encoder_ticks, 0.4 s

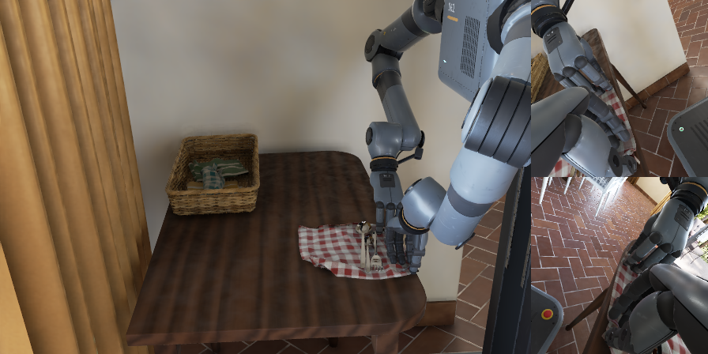R joints 25 62 -94 129 13 -30 12, 232 -44 17, 1 1 -100, 10 100 1, 9, tips 16 29 124, 24 57 125, 6 53 124, -13 54 121. L joints 52 67 -124 123 -25 -13 62, 228 95 16, -1 0 -100, -9 100 0, 18, tips 17 -23 124, 24 -58 125, 6 -57 124, -14 -57 121. Torso joints 724. Base. Camera 538 1063 648, -1 -92 -40, -100 3 -4
2329,2749,973,3514,2194,1712,2189,9,16,29,124,24,57,125,6,53,124,-13,54,121,2641,2807,641,3443,1760,1904,2753,18,17,-23,124,24,-58,125,6,-57,124,-14,-57,121,724,0,0,2048

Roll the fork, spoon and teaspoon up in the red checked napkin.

2327,2746,974,3505,2194,1719,2188,0,17,39,123,23,48,124,6,47,125,-13,48,121,2622,2809,659,3434,1751,1913,2753,1,17,-33,123,23,-50,125,6,-50,124,-13,-50,121,723,0,0,2048
